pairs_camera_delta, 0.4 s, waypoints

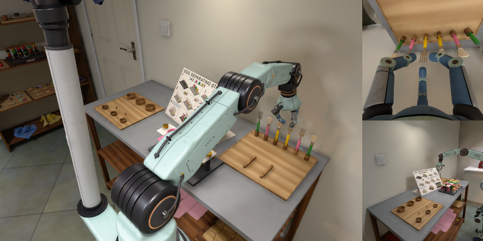R 481 3 1043, 30 75 59, -9 -59 80, 32, tips 0 -24 147, 21 12 147, -21 12 147. Base. Camera 1596, -2 -83 -55

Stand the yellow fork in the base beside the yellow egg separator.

position x=+22 y=-11 z=+12 rotation rx=+0.9 ry=-6.0 rz=-7.8 grip=+1 thumb thumb_x=+0 thumb_y=+1 thumb_z=-1 index index_x=+0 index_y=+0 index_z=+0 middle middle_x=+0 middle_y=+0 middle_z=+0 | base forward=+0 left=+0 turn_left=+0.0
